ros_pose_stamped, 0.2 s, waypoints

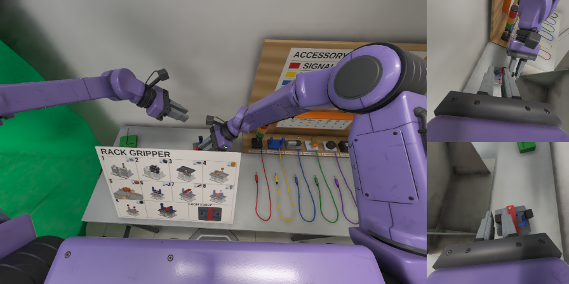R 453 51 956, -14 69 -71, 98 21 0, 20. L 517 116 1086, 14 -69 -71, -98 -21 1, 20. Base. Head 1 58. Camera 120 2 1539, 54 1 -84, 3 -100 0
right_pose: {position: {x: 0.4533, y: 0.0512, z: 0.9561}, orientation: {x: -0.582, y: -0.718, z: -0.242, w: 0.296}}
right_gripper: {position: 0.0202}
left_pose: {position: {x: 0.5175, y: 0.1157, z: 1.0863}, orientation: {x: 0.718, y: -0.581, z: 0.296, w: 0.243}}
left_gripper: {position: 0.0202}
base: {forward: 0.0000, left: 0.0000, turn_left: 0.000}
head: {pan: 0.026, tilt: 1.004}

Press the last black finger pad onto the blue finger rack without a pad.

right_pose: {position: {x: 0.4535, y: 0.0494, z: 0.9690}, orientation: {x: -0.582, y: -0.718, z: -0.242, w: 0.295}}
left_pose: {position: {x: 0.5172, y: 0.1150, z: 1.0863}, orientation: {x: 0.720, y: -0.583, z: 0.291, w: 0.239}}
left_gripper: {position: 0.0502}
